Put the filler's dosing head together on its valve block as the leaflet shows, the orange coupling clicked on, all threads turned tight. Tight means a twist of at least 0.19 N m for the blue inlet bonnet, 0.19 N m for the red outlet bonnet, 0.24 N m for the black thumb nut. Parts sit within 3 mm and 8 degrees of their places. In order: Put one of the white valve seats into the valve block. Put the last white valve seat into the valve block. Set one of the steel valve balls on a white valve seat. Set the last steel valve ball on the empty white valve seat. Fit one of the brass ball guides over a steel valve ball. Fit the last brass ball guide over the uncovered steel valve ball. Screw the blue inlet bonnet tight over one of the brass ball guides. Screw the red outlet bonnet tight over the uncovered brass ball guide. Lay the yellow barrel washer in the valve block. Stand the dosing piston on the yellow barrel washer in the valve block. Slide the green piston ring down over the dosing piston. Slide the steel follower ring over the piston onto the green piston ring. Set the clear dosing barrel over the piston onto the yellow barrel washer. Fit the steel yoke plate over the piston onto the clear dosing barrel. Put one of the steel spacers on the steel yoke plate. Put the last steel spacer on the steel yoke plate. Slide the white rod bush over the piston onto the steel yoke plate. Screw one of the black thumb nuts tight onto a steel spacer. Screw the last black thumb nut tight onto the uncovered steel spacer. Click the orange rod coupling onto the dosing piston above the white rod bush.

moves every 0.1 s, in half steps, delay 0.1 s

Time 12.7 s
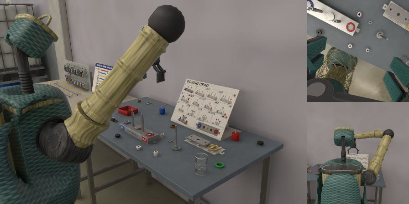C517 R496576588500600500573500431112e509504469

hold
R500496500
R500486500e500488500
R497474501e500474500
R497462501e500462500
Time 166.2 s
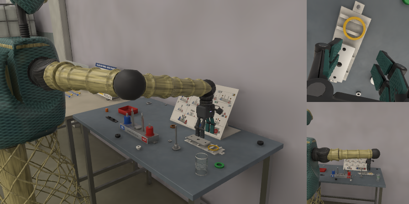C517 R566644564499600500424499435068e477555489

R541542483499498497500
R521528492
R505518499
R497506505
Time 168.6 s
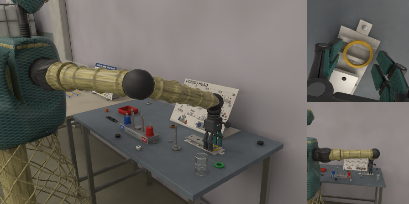C517 R571657563500600500424500435068e481555495

R499502502500500500484
hold
hold
hold
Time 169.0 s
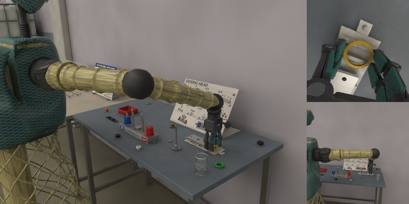C517 R571658563500600500424500435055e481555495

hold
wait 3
R499502497
R502504497
hold
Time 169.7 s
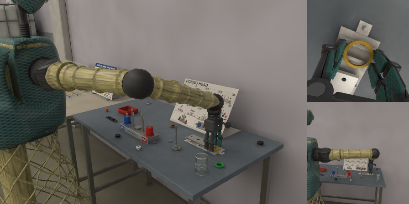C517 R572658562500600500424500435055e481555495

hold
R498492499
R497478501
R492468505500498500500
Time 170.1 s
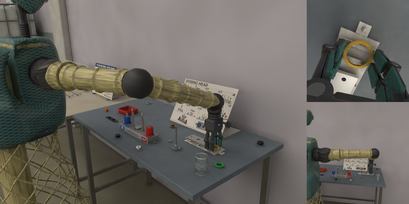C517 R572656562500600500424500435055e481555495

R482466510
R464466525500494500500
R444468539499492502500
R426464549499490502500
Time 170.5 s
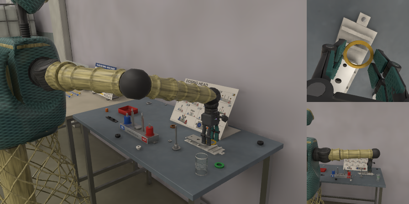C517 R565648566500600500427500432055e478554491

R418460555500488500500
R413458560500486500500
R413460560501486503500
R412462561501486503500
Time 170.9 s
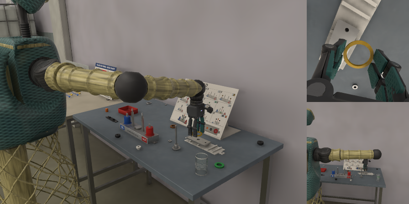C517 R547640577501600500434500425055e474555486

R412464561499488502500
R411466558499488502500
R413468560501486503500
R414470558501486503500e499504497
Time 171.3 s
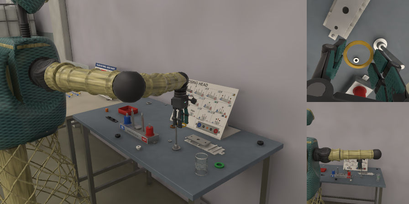C517 R528632589501600500441500419055e473554485

R417470557501486503500e502504501
R417472553501486503500
R420472552501488503500
R421474550501488503500
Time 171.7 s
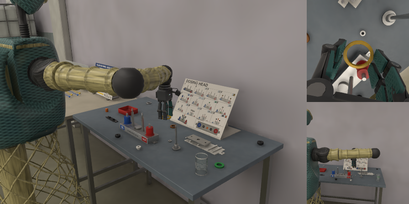C517 R509625602501600499450500414055e475553487

R420476552501486503500
R415478556502486501500
R410480560500486500500
R410488560499486502500
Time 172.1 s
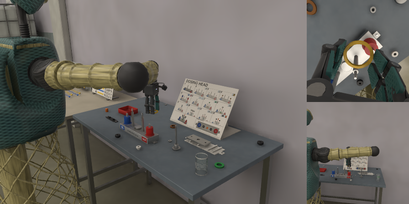C517 R491620613501600500459500409055e480547495

R416496559501488503500e533480550
R429510548501490503500
R448524532502492501500
R470544519
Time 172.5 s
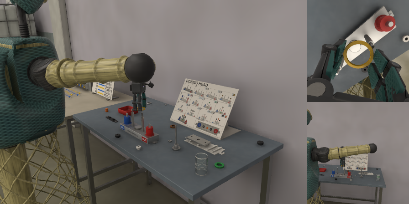C517 R476622623500600499466500406055e487543505

R484558511500498500500
R493566508
R497568501
R501564498e508524507
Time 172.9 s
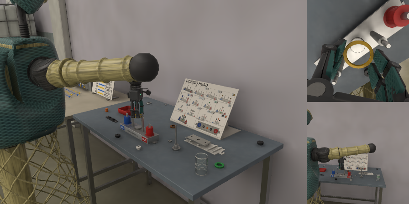C517 R473634624500600499467499406055e489545509

R500558500
R499542502
R499526502
hold
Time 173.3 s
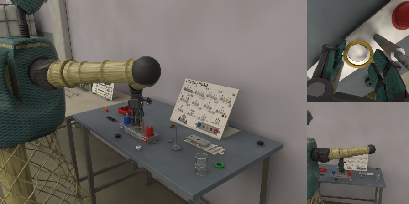C517 R474645624500600499467500406055e491549512

R498502499
hold
hold
hold
hold
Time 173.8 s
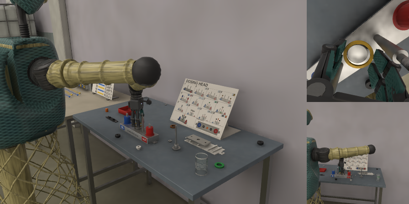C517 R473646624500600500467500406055e491549512

R500498500
hold
R499498502
R499498502
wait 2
R496502502
R492508505
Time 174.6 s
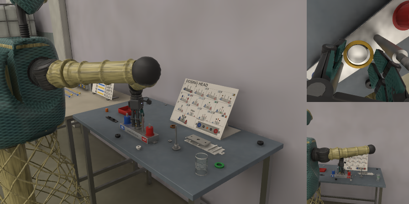C517 R474646624500600500467500406055e491549512

R493518503
R497524501
R498524499
R497518501
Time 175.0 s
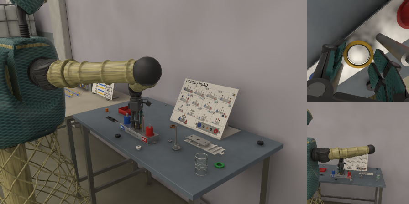C517 R473650624500600500467500406055e492550514

R499510502
hold
hold
hold
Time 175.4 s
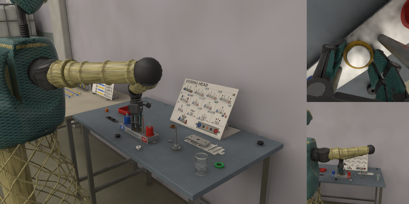C517 R473652624500600500467500406055e492550514

R500500500500500500510
R500500500500500500509
hold
hold
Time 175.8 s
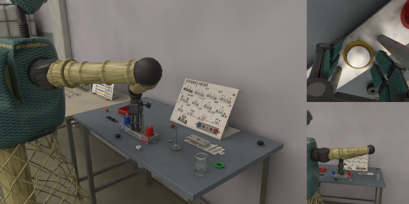C517 R473652624500600500467500406064e492550514

hold
hold
R499486502
R499468502
R499440502e490488482
